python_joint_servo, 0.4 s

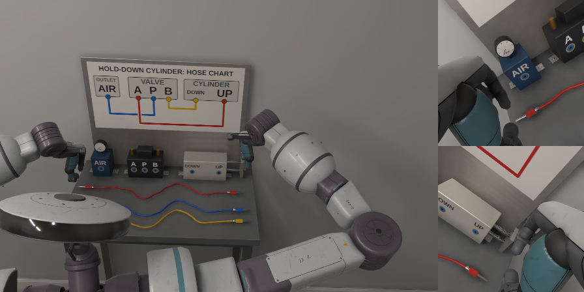R joints 41 98 14 115 84 -73 36, 643 -509 161, 0 0 -100, 99 -13 0, 14, tips 24 34 134, 26 81 135, 8 54 93. L joints 130 44 -78 115 67 -82 58, 746 78 98, 0 0 -100, -98 21 0, 14, tips 24 -34 133, 26 -81 135, 8 -54 93. Torso joints 269. Camera -467 -138 995, 81 -20 -55, -21 -98 5
right.servo_j([0.723, 1.708, 0.241, 2.015, 1.465, -1.267, 0.631])
right.gripper.move(0.014)
right.move_thumb(0.024, 0.034, 0.134)
right.move_index(0.026, 0.081, 0.135)
right.move_middle(0.008, 0.054, 0.093)
left.servo_j([2.271, 0.775, -1.367, 2.005, 1.162, -1.431, 1.021])
left.gripper.move(0.014)
left.move_thumb(0.024, -0.034, 0.133)
left.move_index(0.026, -0.081, 0.135)
left.move_middle(0.008, -0.054, 0.093)
torso.move(0.269)

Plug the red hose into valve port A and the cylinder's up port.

right.servo_j([0.702, 1.654, 0.191, 2.064, 1.355, -1.249, 0.710])
right.gripper.move(0.012)
right.move_thumb(0.024, 0.036, 0.133)
right.move_middle(0.008, 0.055, 0.093)
left.servo_j([2.230, 0.766, -1.381, 1.985, 1.115, -1.400, 1.018])
left.gripper.move(0.013)
left.move_thumb(0.024, -0.035, 0.133)
left.move_index(0.025, -0.081, 0.135)
